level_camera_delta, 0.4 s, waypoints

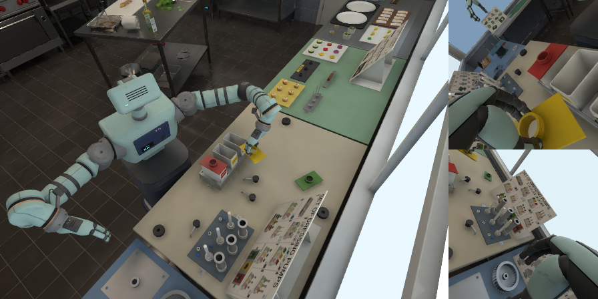R -440 717 277, 0 100 0, 98 0 -21, 64, tips 13 1 105, 20 77 105, 5 77 105. L 70 847 697, 3 100 6, 65 -6 76, 31, tips 13 -17 104, 21 -61 105, 5 -61 105. Base. Camera 1019, -5 77 64, 100 7 0

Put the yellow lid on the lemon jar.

R499500500500500500501t500499500i500500500m500500500 L410488514506465499485t502480495i498510498m500509497
